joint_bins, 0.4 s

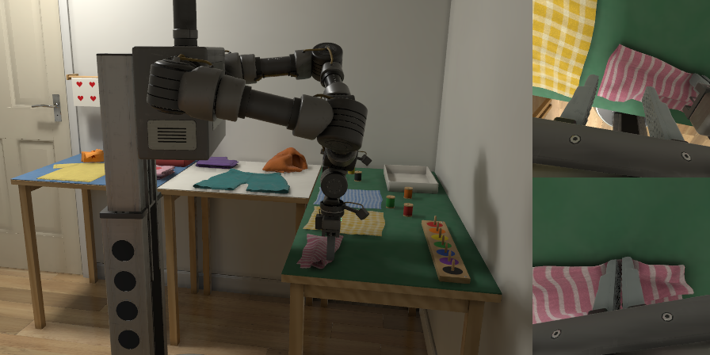R joints 80 4 -116 91 -63 -10 6, 450 -52 776, 0 -1 -100, -15 -99 1, 5. L joints 99 9 -122 103 -58 2 -6, 475 98 883, 0 0 -100, -14 -99 0, 52. Torso joints 764. Base. Camera 315 -1356 1332, -3 97 -25, 100 4 1

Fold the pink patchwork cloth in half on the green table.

127 128 127 127 129 127 127 17 128 128 128 128 128 128 128 121 128 128 128 128
